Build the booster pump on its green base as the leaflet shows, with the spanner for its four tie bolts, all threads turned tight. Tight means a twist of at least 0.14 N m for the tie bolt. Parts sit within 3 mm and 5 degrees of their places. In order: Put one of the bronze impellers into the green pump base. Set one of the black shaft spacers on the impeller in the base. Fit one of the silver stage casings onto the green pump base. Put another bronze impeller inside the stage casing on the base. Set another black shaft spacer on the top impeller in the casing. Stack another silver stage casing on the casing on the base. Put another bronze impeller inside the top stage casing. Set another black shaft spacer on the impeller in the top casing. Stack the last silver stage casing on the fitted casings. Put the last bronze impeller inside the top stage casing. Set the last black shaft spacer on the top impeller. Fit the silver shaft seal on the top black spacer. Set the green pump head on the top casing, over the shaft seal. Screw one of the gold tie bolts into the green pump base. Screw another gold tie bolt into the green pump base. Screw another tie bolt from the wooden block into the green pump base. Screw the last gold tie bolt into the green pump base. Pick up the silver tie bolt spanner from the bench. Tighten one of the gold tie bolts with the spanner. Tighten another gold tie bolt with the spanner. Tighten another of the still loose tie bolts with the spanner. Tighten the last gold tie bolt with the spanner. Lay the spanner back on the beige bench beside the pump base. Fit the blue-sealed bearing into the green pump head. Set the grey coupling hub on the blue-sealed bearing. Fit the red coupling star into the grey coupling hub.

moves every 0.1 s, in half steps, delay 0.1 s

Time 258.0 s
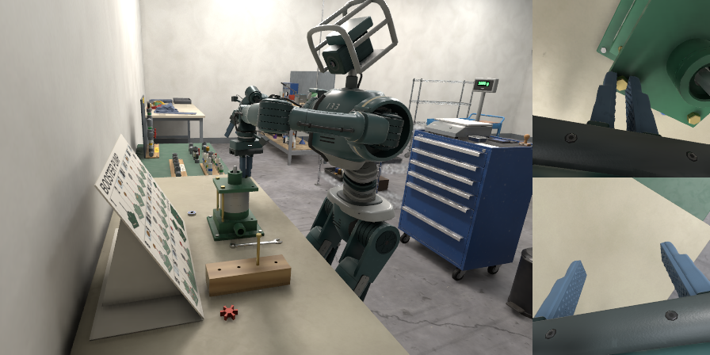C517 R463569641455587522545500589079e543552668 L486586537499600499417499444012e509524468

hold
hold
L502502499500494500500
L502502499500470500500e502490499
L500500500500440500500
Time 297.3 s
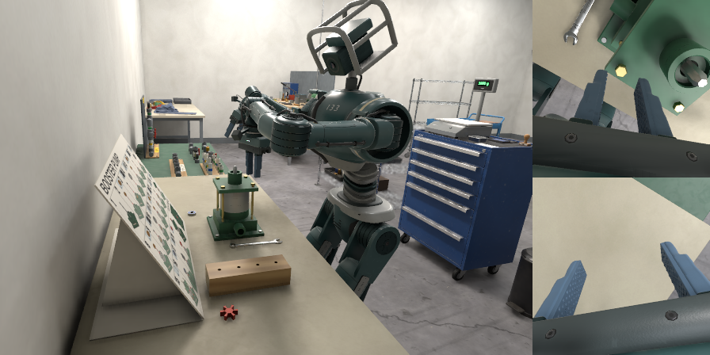C517 R463569641455587522546500589079e543553668 L494578514500600499435501576031e518532444

L500508500500474500500
L500510500500466500500
L500512500500464500500
L500512500500466500500
L502512499500466500500
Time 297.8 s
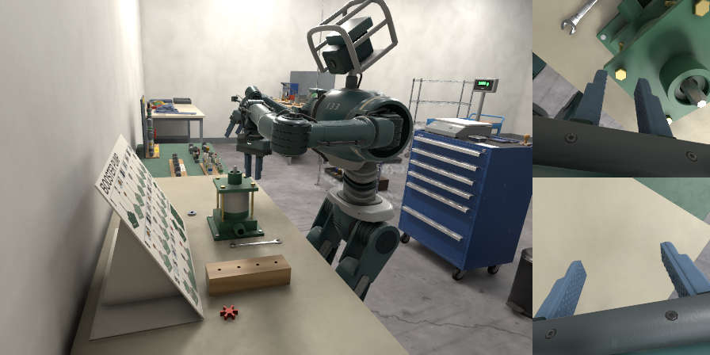C517 R463569641455587522546500589079e543552668 L494580514500600499418500557031e518532444

L502512499500466500500
L500514500500470500500
L500518500500480500500
L500520500
hold
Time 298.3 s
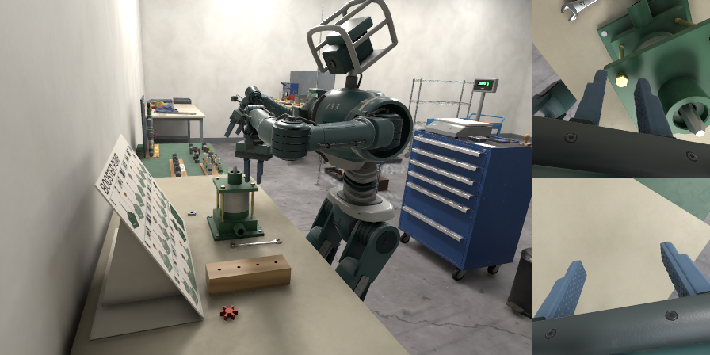C517 R463569641455587522545500589079e543552668 L494584514500600499406500534031e518534444

L500504500
hold
hold
L500500500500500500470
hold
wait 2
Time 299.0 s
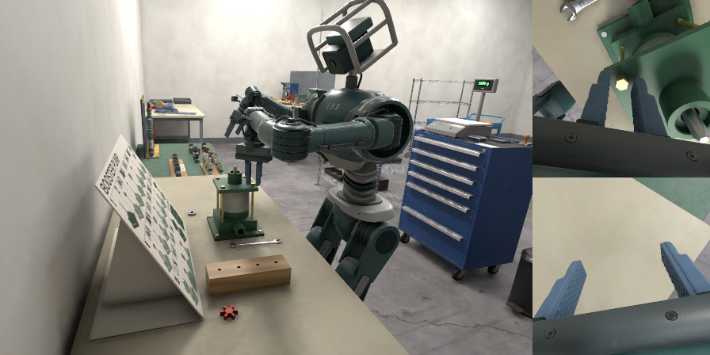C517 R463569641455587522545500589079e543552668 L494585514500600499406500535019e518535444

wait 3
L500502500
hold
hold
L500502500500532500500
L500502500500566500500
L500502500500588500500e501494497
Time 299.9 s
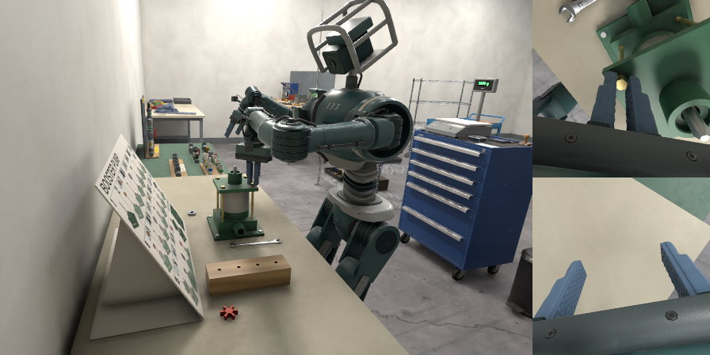C517 R463569641455587522545500589079e543552668 L494585514500600499410500543012e518535444

L500502500500602500500
L500502500500608500500
L500502500500610500500
L500502500500608500500
L500502500500610500500
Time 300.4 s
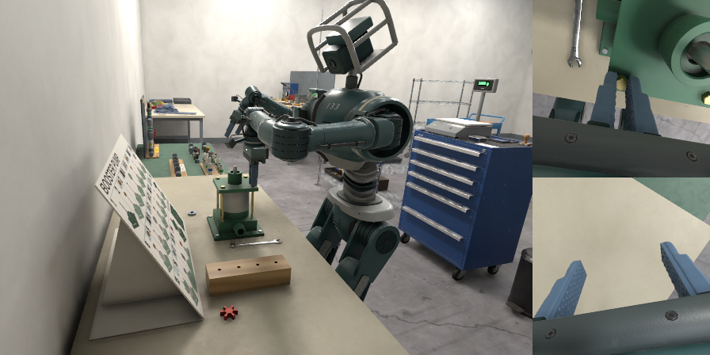C517 R463569641455587522545500589079e543552668 L494586514500600499480501598012e518534444

L500502500500608500500e501496497
L500502500500610500500
L500502500500610500500
L500502500500610500500
L500502500500610500500
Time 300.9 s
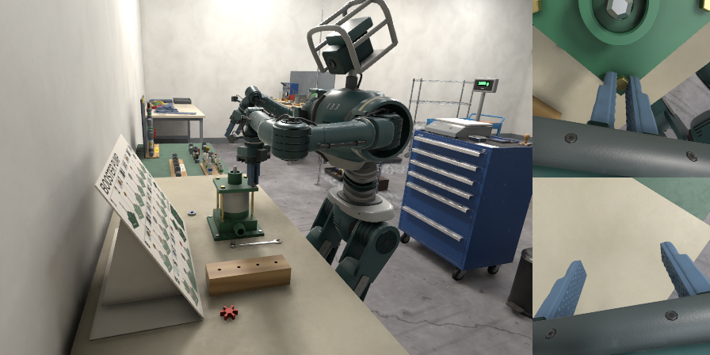C517 R463569641455587522545500589079e543552668 L494586514500600499572501569012e518534444

L500502500500608500500e500496500
L500502500500608500500
L500502500500608500500
L500502500500608500500
L500502500500610500500
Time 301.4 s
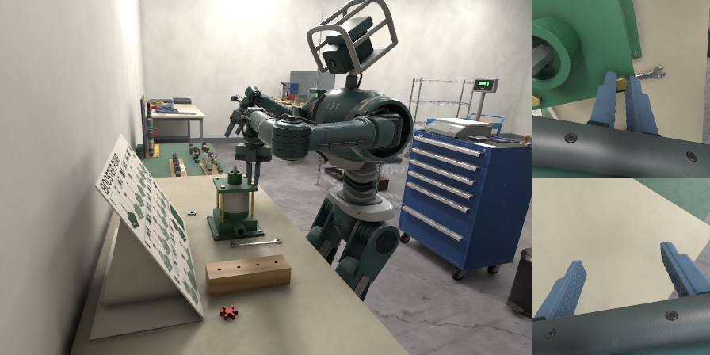C517 R463569641455587522546500589079e543552668 L494586514500600499597500475012e518534444

L500502500500610500500
L500502500500610500500e500496500
L500502500500610500500
L500502500500610500500
L500502500500608500500
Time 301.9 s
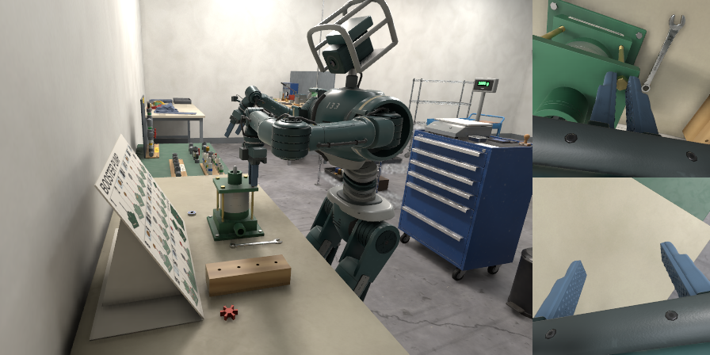C517 R463569641455587522546500589079e543552668 L494586514500600499529499404012e518534444

L500502500500608500500
L500502500500608500500
L500500500500608500500e500496500
L499500498500596500500
L499500498500578500500
